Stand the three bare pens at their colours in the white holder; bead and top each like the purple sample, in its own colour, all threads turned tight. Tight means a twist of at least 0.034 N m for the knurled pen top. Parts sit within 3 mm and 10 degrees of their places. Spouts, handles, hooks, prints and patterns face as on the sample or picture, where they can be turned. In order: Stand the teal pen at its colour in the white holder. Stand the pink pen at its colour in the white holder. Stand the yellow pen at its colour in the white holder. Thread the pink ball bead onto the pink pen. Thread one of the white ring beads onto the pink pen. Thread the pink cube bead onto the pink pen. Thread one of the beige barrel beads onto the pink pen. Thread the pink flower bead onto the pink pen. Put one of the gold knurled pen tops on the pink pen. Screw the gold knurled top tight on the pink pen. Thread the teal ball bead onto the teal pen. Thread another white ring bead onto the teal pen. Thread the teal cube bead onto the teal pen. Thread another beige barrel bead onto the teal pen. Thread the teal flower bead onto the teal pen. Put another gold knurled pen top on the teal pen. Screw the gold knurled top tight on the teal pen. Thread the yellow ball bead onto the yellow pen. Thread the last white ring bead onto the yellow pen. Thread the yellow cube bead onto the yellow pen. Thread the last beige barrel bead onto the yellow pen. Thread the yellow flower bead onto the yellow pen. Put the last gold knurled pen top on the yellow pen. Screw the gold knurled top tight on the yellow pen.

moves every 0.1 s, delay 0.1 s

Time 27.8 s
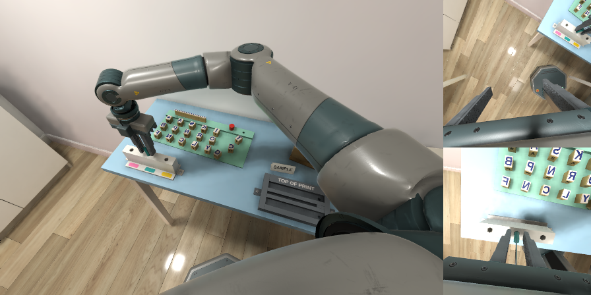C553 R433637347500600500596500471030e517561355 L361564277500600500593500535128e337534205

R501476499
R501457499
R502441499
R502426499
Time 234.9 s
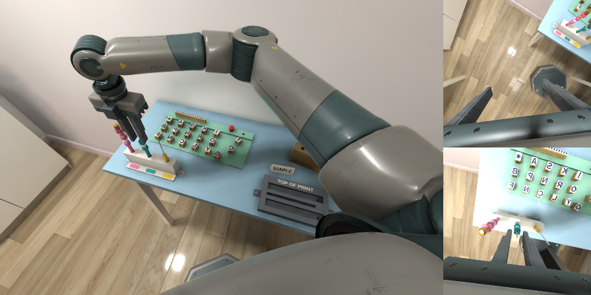C553 R432612345500600500598500478027e518548356 L361566277500600500593500535128e337535204

R560459501500502500500
R577476499500503500500
R586489496499504500500
R589497492499505499500
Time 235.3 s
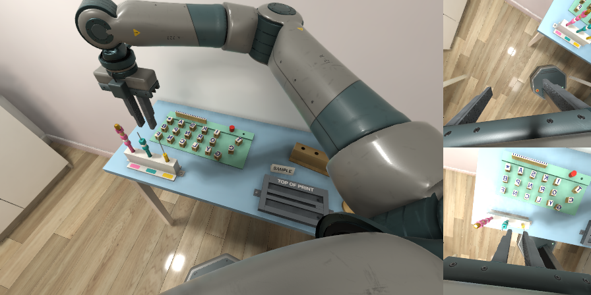C553 R447600346499600501597501477027e531543360 L361566277500600500593500535128e337535204

R589499490499506499500
R588500489499506499500
R588500488499506499500
R589500489499506499500e586502489
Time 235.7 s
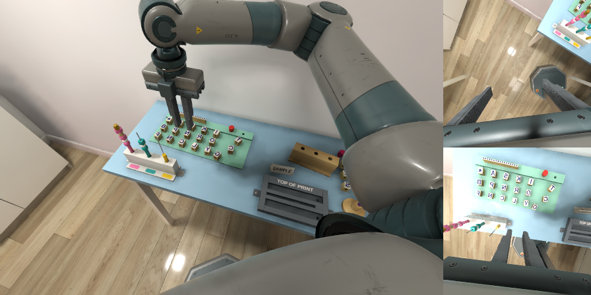C553 R479599343499600500595501470027e565545362 L360566277500600500593500535128e337535204

R590500489499506499500e588499482
R590500489499507499500
R590501488499507499500
R589500488499507499500
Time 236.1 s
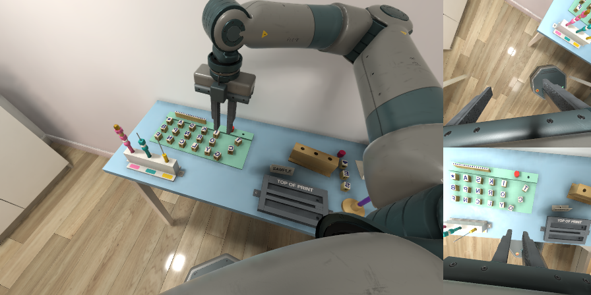C553 R504599340499600500594501465027e586544358 L360566277500600500593500535128e337535204

R589500489500506499500
R589500489500506499500
R589500489500506499500
R589500489499507499500
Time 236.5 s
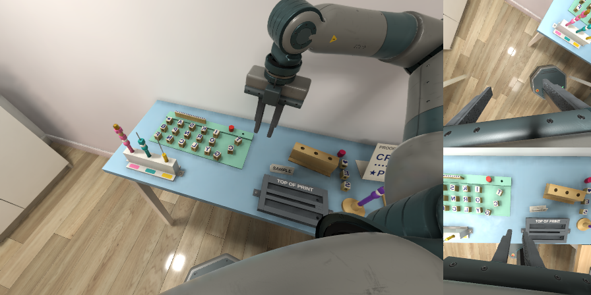C553 R536599337499600501590501457027e623547338 L360566277500600500594500535128e336535204

R589500488499507499500
R588500488499506499500
R587500489500506499500
R587500489500506499500
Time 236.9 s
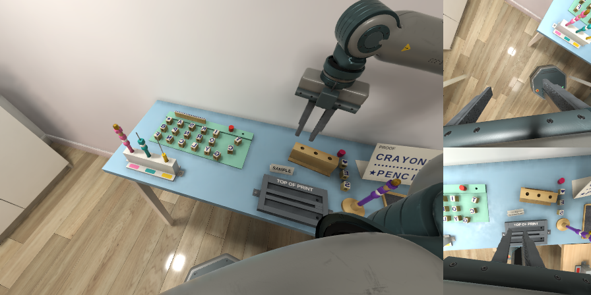C553 R564599334499600500587501451027e648548308 L360566277500600500594500535128e336535204

R587499489500507499500e540502403
R588499489500507499500e530504406
R587500487500506499500e522507411
R586501484500506499500
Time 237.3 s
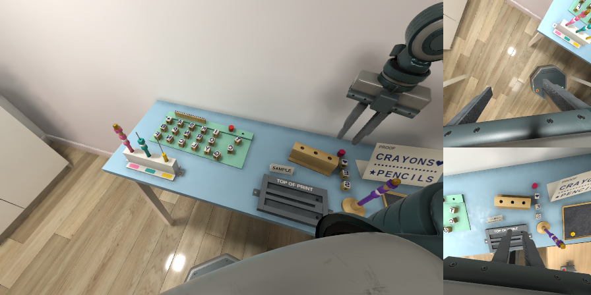C553 R593599332499600500583501444027e659549276 L360566277500600500594500535128e336535205

R584503478500506499500e507496416
R583507473500506499500e502492417
R581512468500507499500e497493421
R579518466501507499500e493500427
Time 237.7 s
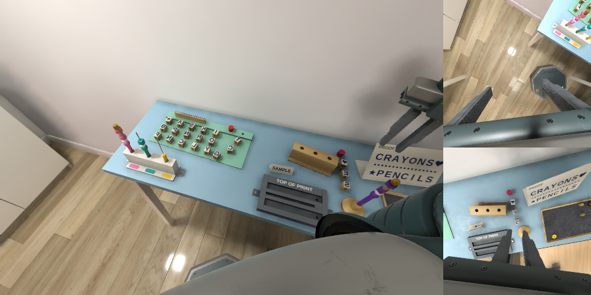C553 R617601326499600499580501439027e661549255 L360566277500600500593500535128e336535205

R576525465501507499500e490505436
R573532466500506499500e489507445 Le500500501
R570539466500506499500e489508453
R568544467500506499500e489511461 Le500501502
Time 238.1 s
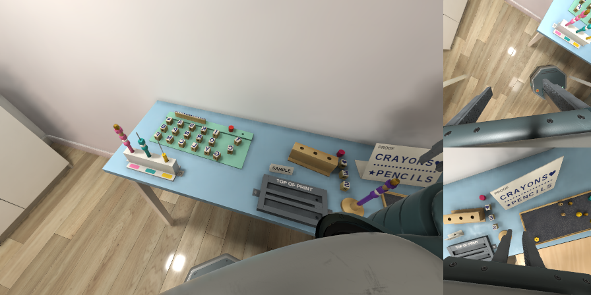C553 R645609314499600500574501433027e658550229 L360566277500600500593500535128e336535205

R565548467500506498500e490513467 Le500500501
R564550467500506498500e491516475
R563552467500506499500e492516479
R562553467500505499500e493519484
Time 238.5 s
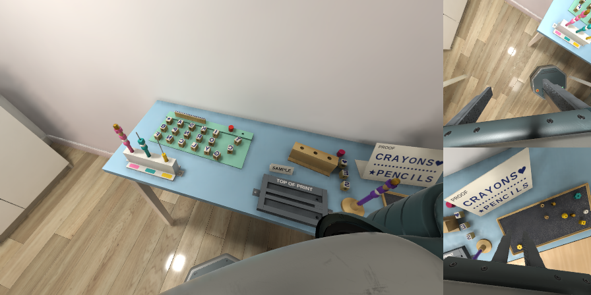C553 R667625304499600500569500428027e655555219 L360566277500600500593500535128e336536205

R558553470500504499500e495521491
R550551474e497521497
R537546481e498519500
R522538489
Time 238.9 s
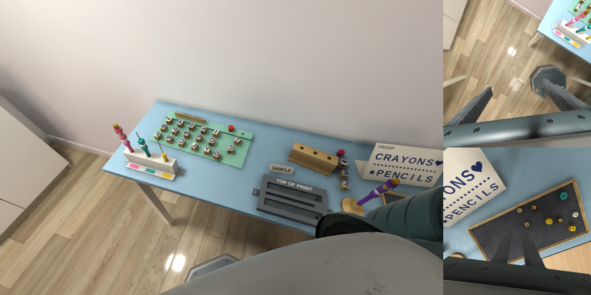C553 R685642294499600500566501425027e653561217 L360566277500600500594500535128e336536205

R510526496
R504514500
hold
hold
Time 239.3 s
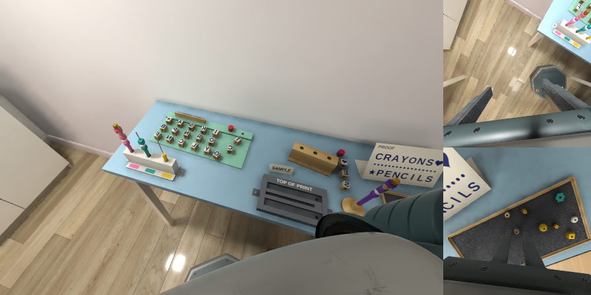C553 R689651292499600500566500425027e653564218 L360566277500600500593500535128e336535205

hold
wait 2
R499500499
R498500499
hold
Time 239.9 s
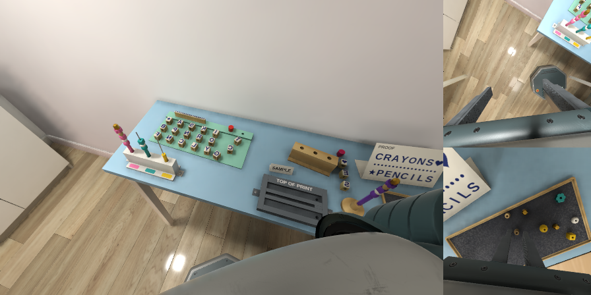C553 R689651292500600500566500425027e653564218 L360566277500600500593500535128e336535205

hold
hold
R499505500
R499511500
R499516500
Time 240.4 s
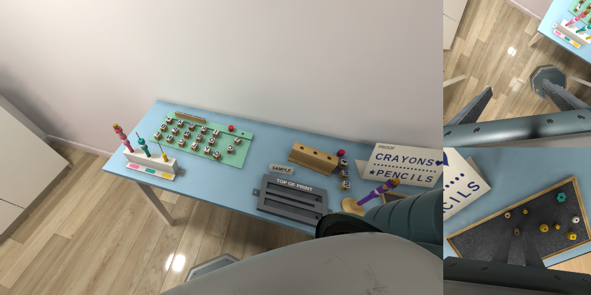C553 R689652292500600500566500425027e653565218 L360566277500600500593500535128e336536205

R500517499e499511502
R500514499
R500511499
R500506499
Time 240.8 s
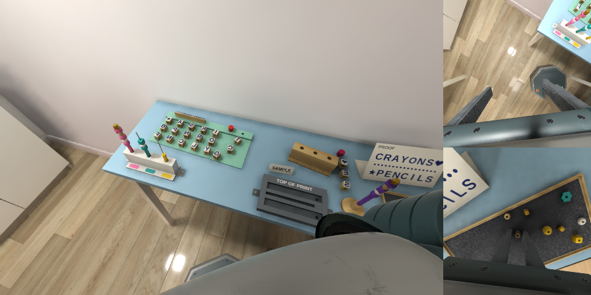C553 R689657292500600500566500425027e653568219 L360566277500600500593500535128e336536205

hold
hold
hold
R500500499500500500485
hold
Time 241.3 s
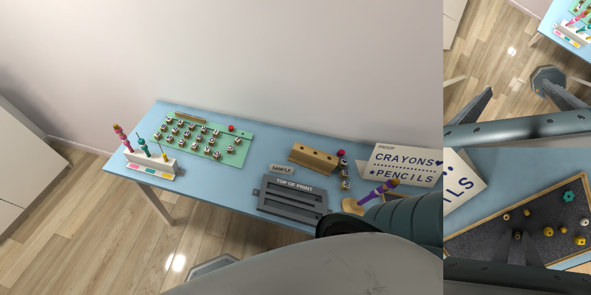C553 R689658292500600500566500425027e653568219 L360566277500600500593500535128e336536205

hold
R500499499500500500496
R500499499500500500496
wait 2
R500490499
R498478500
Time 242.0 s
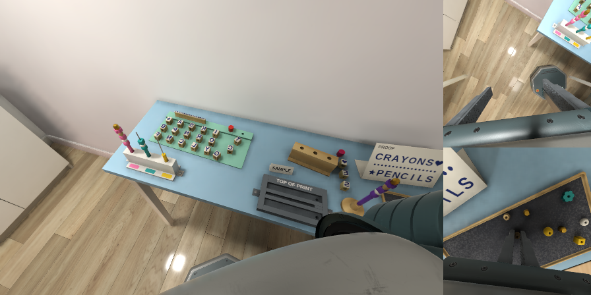C553 R689658292500600500566500425014e653567219 L360566277500600500593500535128e336536205

R491461503e500482493
R480449508e500479493
R464443515500498500500e500476493
R450442521500497500500e501478497
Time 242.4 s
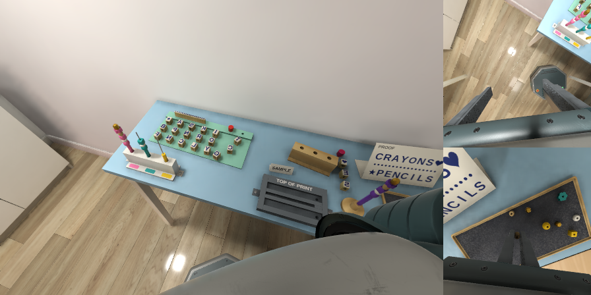C553 R683644294500600500566500425014e653561217 L360566277500600500593500535128e336536205

R441444524500496500500
R437445526500495501500
R436447527500494501500e507481515
R435448527500494501500e507484521 Le501497499
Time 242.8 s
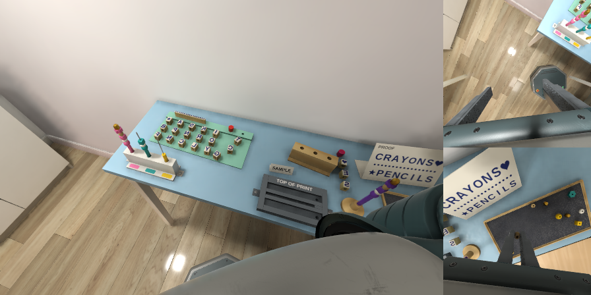C553 R664625303501600500570499429014e654553218 L360566277500600500593500535128e336536205

R433450527500494501500e510487527
R431452527500494501500e511488535 Le501494497
R429457527500494502500e512489543 Le501496498
R426463527500494501500e513491552 Le500503501
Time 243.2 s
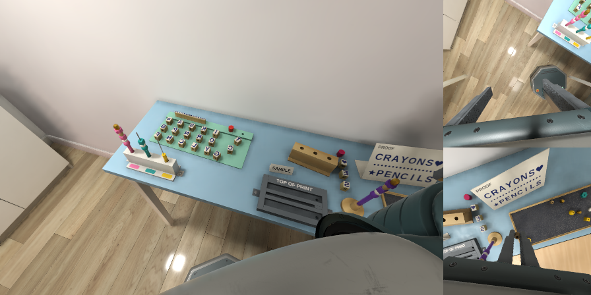C553 R645611310501600500574499433014e657550225 L360566278500600500594500535128e336534205

R423469528500494501500e512493561
R420475528500494501500e510493571
R419483528499494501500e507497582
R417489526500494502500
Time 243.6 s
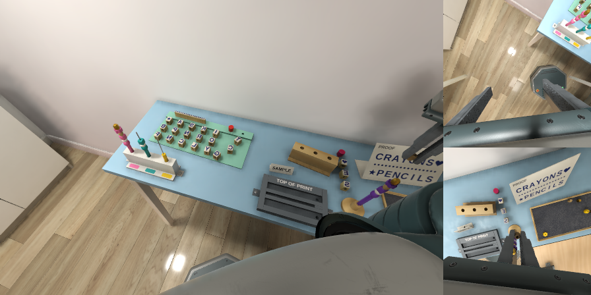C553 R617601321501600500579499439014e661547250 L360566277500600500594500535128e336535205

R415494522500494502500
R414497517500494501500
R412499513500494501500
R412499512500494501500
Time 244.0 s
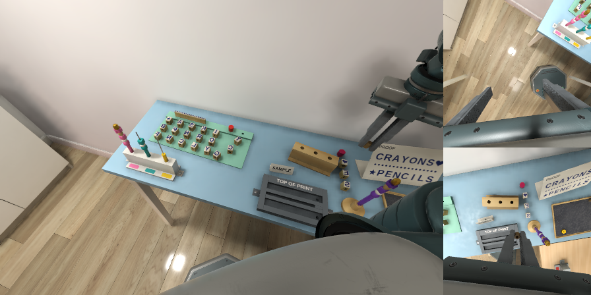C553 R589599327501600500583499444014e658547282 L360566277500600500593500535128e336535205

R412499513499494502500
R412499513499494502500e445506610 Le500500501
R412500511500494501500e433504606
R412500509501494501500e424502598
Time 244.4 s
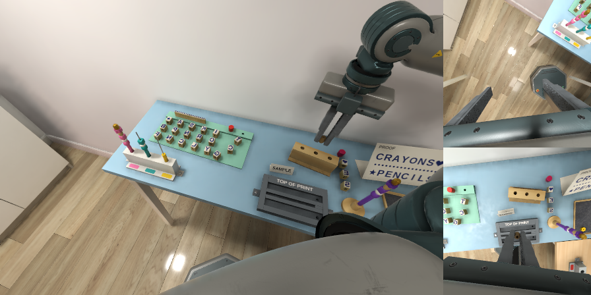C553 R560599331501600499586499450014e642549318 L360566277500600500593500535128e336535204

R413499509501494501500e417502588
R413499510500494501500e412502578
R413499511500494501500e410500567
R413499511500494501500
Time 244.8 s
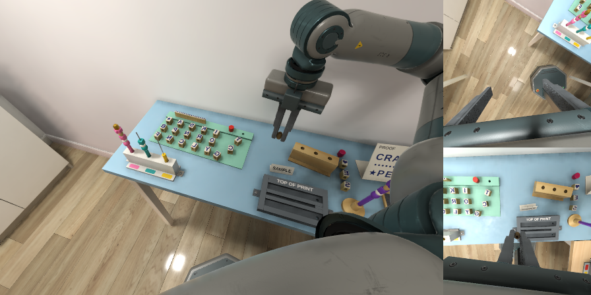C553 R532599335501600499590499456014e613549345 L360566277500600500593500536128e336535204

R414500510501494501500
R414499510501494501500e411491537
R414499511501494501500e413484528
R414499512501494501500e415484521
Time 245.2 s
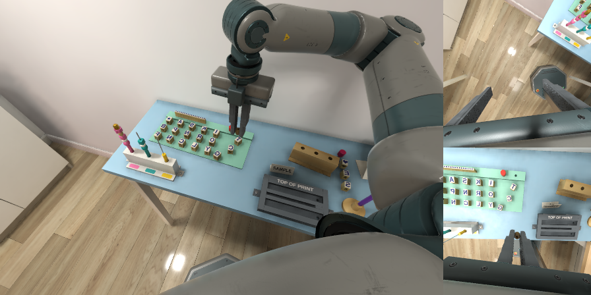C553 R503599338501600499592499462014e583547359 L360566277500600500593500535128e337535204

R415499512501494501500
R415499513500494502500
R415500513500494502500
R415500513501494502500
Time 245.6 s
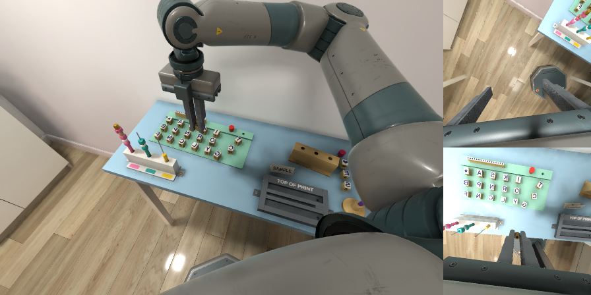C553 R478599341501600499595499467014e562544362 L360566277500600500593500535128e337535204

R415500512501494501500
R416499512501494501500
R422501509501494501500
R432503506501495501500
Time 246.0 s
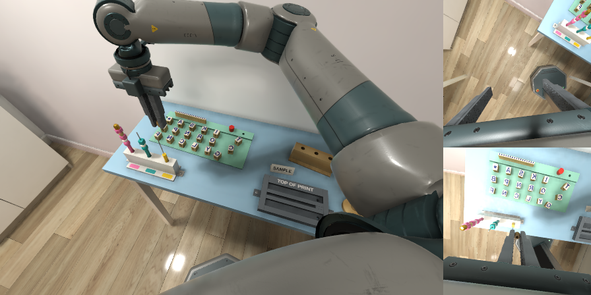C553 R447599345501600499597498475014e529544359 L360566277500600500593500536128e337535204

R449506504501496502500
R466508503501497502500
R483506503
hold
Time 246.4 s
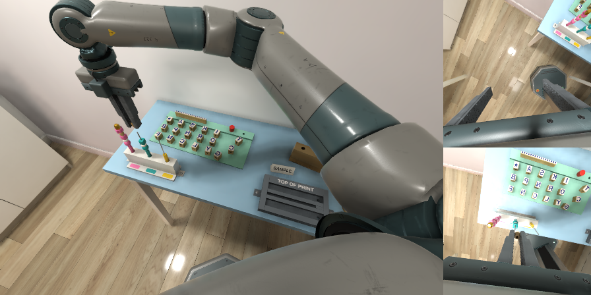C553 R433602346501600500598499478014e517545356 L361566277500600500593500535128e337535204

R500501501
hold
hold
hold
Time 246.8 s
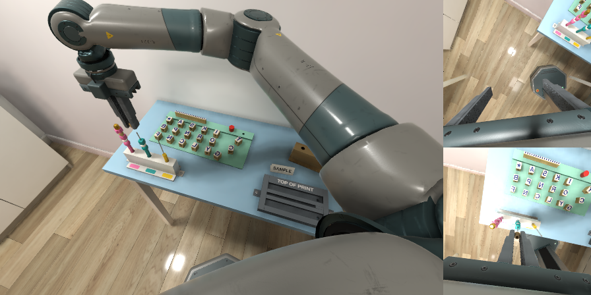C553 R432602346500600500598500479014e516545355 L361566277500600500594500535128e337535204

hold
hold
R504499499
hold
hold
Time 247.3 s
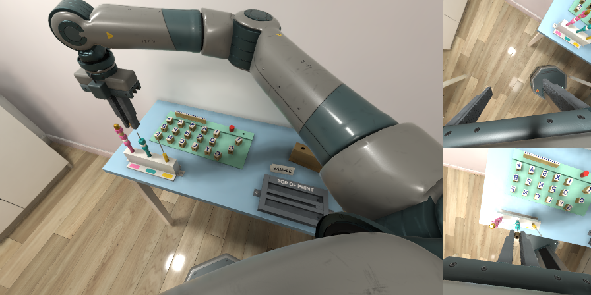C553 R432602346500600500598500479014e517545356 L361566277500600500593500535128e337535204

hold
hold
R502506499
R502513499
R502516499
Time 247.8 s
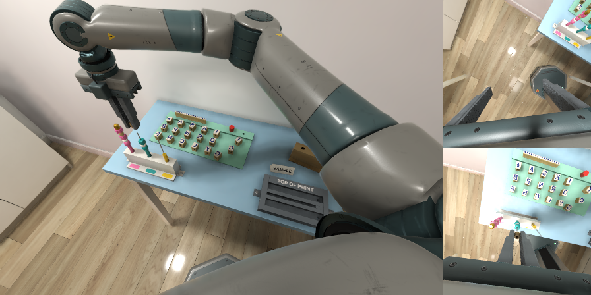C553 R432604346500600500598500479014e517546356 L361566277500600500593500535128e337535204

R502514499
R502510499
R502508499
hold
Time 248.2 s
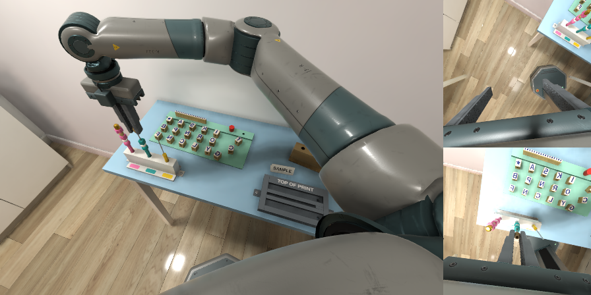C553 R433608346500600500598500479014e517549356 L361566277500600500593500535128e337535204

R501502499
hold
hold
hold
hold
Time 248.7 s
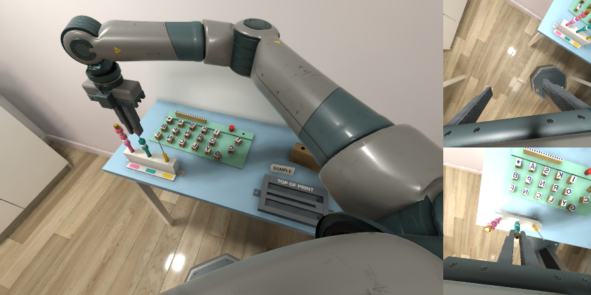C553 R432609346500600500598500479014e517549356 L361566277500600500593500535128e337535204

R502505500
R502511500
R502518500
R501520499
R501517499
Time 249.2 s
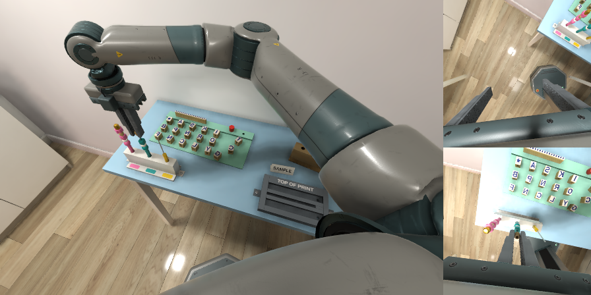C553 R432613346500600500598500479014e517552356 L361566277500600500593500535128e337535204

R501513499
R501507499
hold
hold
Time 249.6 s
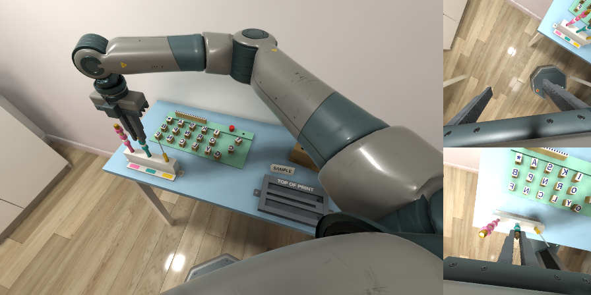C553 R432618346500600500598500479014e517554356 L361566277500600500593500535128e337535204

hold
R502499499500500500518
hold
hold
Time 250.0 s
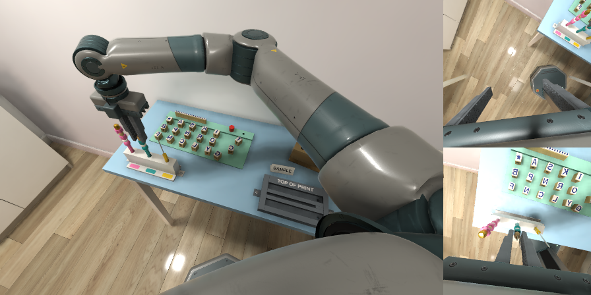C553 R432618346500600500598500479032e517554356 L361566277500600500593500535128e337535204

hold
R502494500
R502484500
R505468500
R511453500
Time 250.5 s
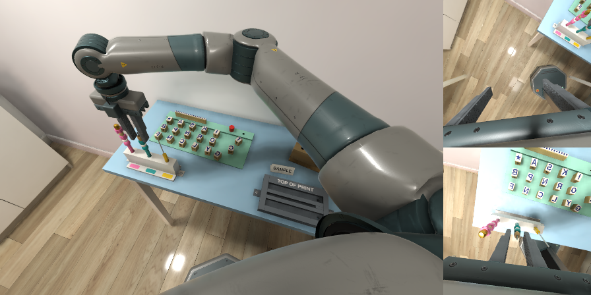C553 R433615346500600500598500479032e517552356 L361566277500600500593500535128e337535204

R528450501500501500500
R551459504500503500500
R572475503500506500500
R585488500500509500500
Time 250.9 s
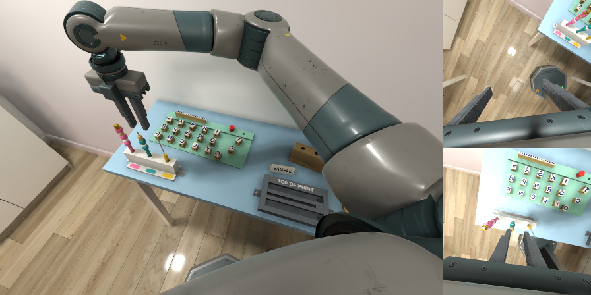C553 R443601347500600500597500477032e530544360 L361566277500600500593500535128e338535204

R589495495500512500500
R590499492499514499500
R590500490499516499500e583501501
R590500490499516499500e584501495
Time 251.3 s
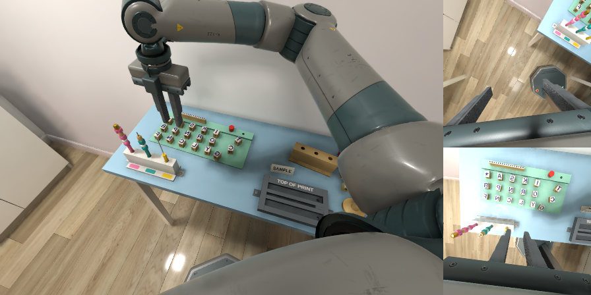C553 R470599346499600501593501464032e556545362 L361566277500600500594500535128e337535203

R590500490499517499500e586499489
R591501490499517499500
R590500490499517499500
R590500490499516499500
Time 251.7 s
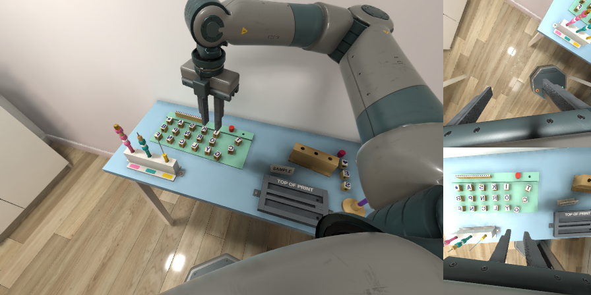C553 R499599344499600501585501447032e586545358 L360566277500600500594500535128e337535204

R590500490499516499500
R590500490499517499500
R591500490499517499500
R590501490499517499500e587501434
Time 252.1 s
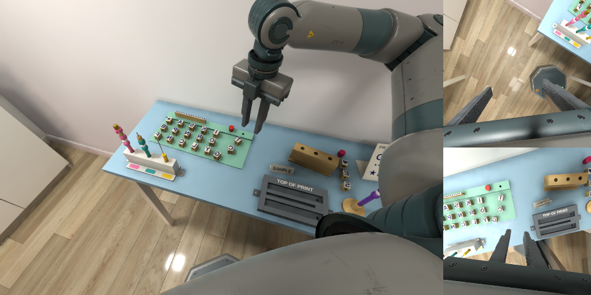C553 R528599341499600500574501433032e615547344 L360566277500600500594500535128e336535203

R590500490499517499500
R589500490500517499500
R589500490500517499500
R589500490500516499500
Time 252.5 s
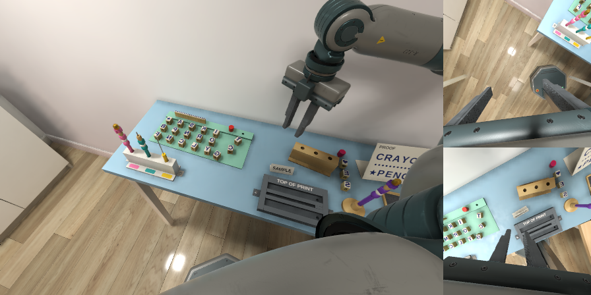C553 R557599339499600500560500420032e641547318 L360566277500600500594500535128e336535204

R588499490500516499500
R588499490500516499500
R588499490500516499500
R588499490500517499500e523503417
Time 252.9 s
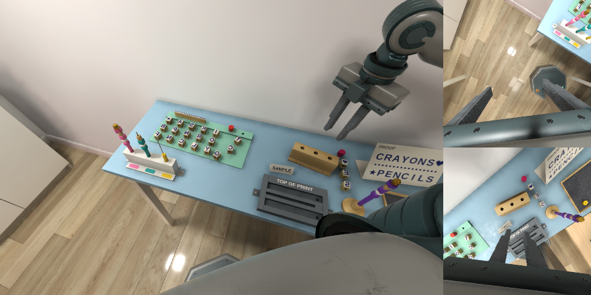C553 R585599337499600500544500410032e657548287 L360566277500600500594500535128e336535204

R589499490500517499500e516504423
R588500490500517499500
R588500491500516499500e506494436
R588500491500516499500e502490446
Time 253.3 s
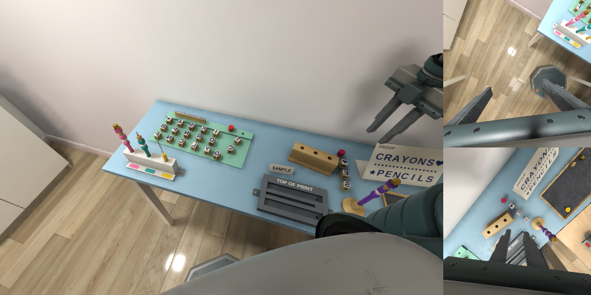C553 R614599334499600500526500403032e661549263 L360566277500600500594500535128e336535204

R588499489500516499500
R587500486500517499500e498485457
R585502480501517499500e496482459
R583505474501517499500e495485460
